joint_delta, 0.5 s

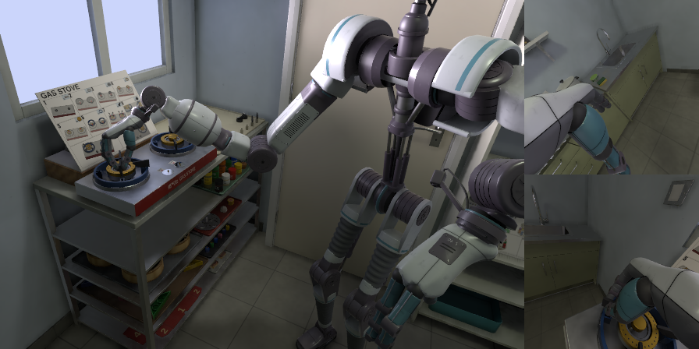R joints 33 20 27 94 33 -84 0, 710 -520 160, 16 34 -93, 96 -28 6, 1, tips 21 47 153, 29 69 154, 6 67 154. L joints 69 92 -64 131 61 -58 48, 520 422 292, 0 0 -100, -100 0 0, 119, tips 22 14 152, 30 -130 154, 6 -130 154. Torso joints 552. Base. Camera 956 575 755, -53 -68 -50, -81 58 7

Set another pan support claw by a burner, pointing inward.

R504514494463548500441499t501519493i500489495m500491495 L500501500500500501500500 B500500500
